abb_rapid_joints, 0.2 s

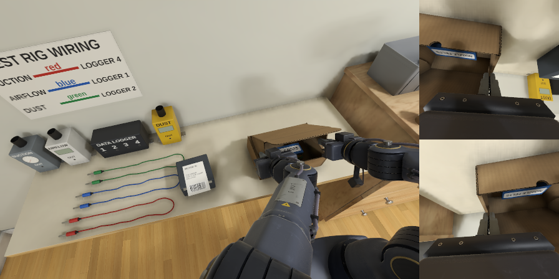R joints -11 -6 3 138 -88 29 90, 415 -220 117, 74 -9 -67, 16 99 4, 2. L joints -58 23 -13 121 -81 35 103, 440 -12 117, 74 -9 -67, 9 100 -3, 2. Torso joints 380. Base. Camera 160 212 692, 58 -11 -81, -31 -94 -10
T_ROB_R: MoveAbsJ [-11.1,-6.1,3.4,138.1,-87.8,29.1,90.2], vmax, fine, tool0;
T_ROB_R: g_MoveTo 2.1;
T_ROB_L: MoveAbsJ [-57.9,22.7,-13.1,121.3,-80.8,35.4,102.9], vmax, fine, tool0;
T_ROB_L: g_MoveTo 2.0;
Set_torso [379.6];
Set_base [0.0,0.0,0.0];

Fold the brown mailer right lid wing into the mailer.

T_ROB_R: MoveAbsJ [-11.1,-6.2,3.3,138.0,-87.5,29.1,89.9], vmax, fine, tool0;
T_ROB_R: g_MoveTo 42.0;
T_ROB_L: MoveAbsJ [-57.8,22.9,-13.1,121.2,-80.9,35.3,103.1], vmax, fine, tool0;
T_ROB_L: g_MoveTo 0.0;
Set_base [0.0,0.1,0.0];
